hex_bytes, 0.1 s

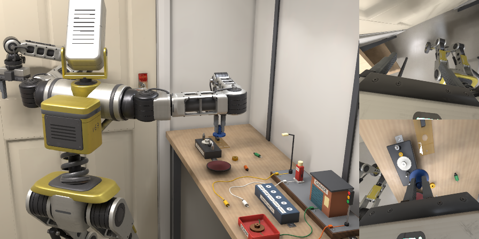R 168 738 1944, 1 100 0, 97 -1 26, 15. L -643 601 1931, 0 100 0, 95 0 -32, 110. Base. Camera 846, 0 34 94, 100 -1 0

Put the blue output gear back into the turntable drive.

810781824800800800FF0800800800800800800000800800800
